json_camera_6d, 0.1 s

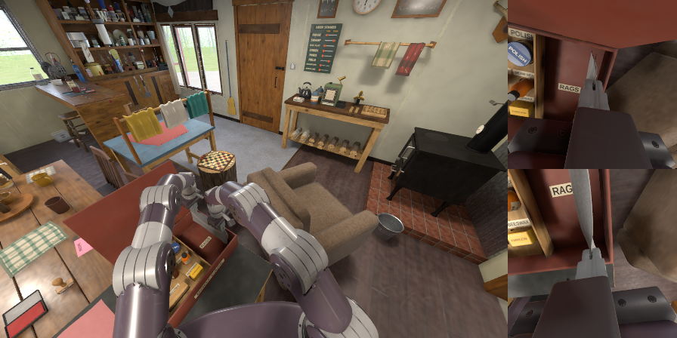R -154 281 804, 0 78 63, 52 -54 67, 3. L -312 211 884, -8 74 67, 51 -55 66, 2. Base. Camera 894, 0 -77 -63
{"right": {"position": [-0.154, 0.281, 0.804], "rotation": [-0.857, -0.325, 0.400, 0.515, -0.538, 0.667], "gripper": 0.003}, "left": {"position": [-0.312, 0.211, 0.884], "rotation": [-0.854, -0.397, 0.336, 0.514, -0.546, 0.662], "gripper": 0.002}, "base": [0.000, 0.000, 0.000]}

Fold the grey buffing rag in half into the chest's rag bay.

{"right": {"position": [-0.154, 0.298, 0.820], "rotation": [-0.857, -0.327, 0.399, 0.516, -0.539, 0.666], "gripper": 0.004}, "left": {"position": [-0.311, 0.228, 0.900], "rotation": [-0.853, -0.399, 0.336, 0.516, -0.547, 0.660], "gripper": 0.000}, "base": [0.000, 0.000, 0.000]}
